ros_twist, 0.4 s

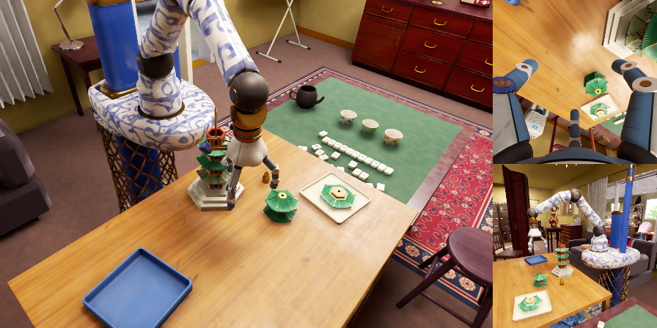R 560 -117 207, -1 3 -100, -28 96 3, 121, tips 0 -69 147, 59 34 147, -60 34 147. Base. Camera 930 -557 757, -49 59 -64, 73 68 5

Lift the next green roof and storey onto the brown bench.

twist: {linear: {x: -0.163, y: -0.112, z: 0.053}, angular: {x: 0.14, y: 0.04, z: 0.01}}
gripper: {position: 0.122}
thumb: {thumb_x: 0.000, thumb_y: 0.000, thumb_z: 0.000}
index: {index_x: 0.000, index_y: 0.000, index_z: 0.000}
middle: {middle_x: 0.000, middle_y: 0.000, middle_z: 0.000}
cmd_vel: {linear: {x: 0.000, y: 0.000}, angular: {z: 0.000}}
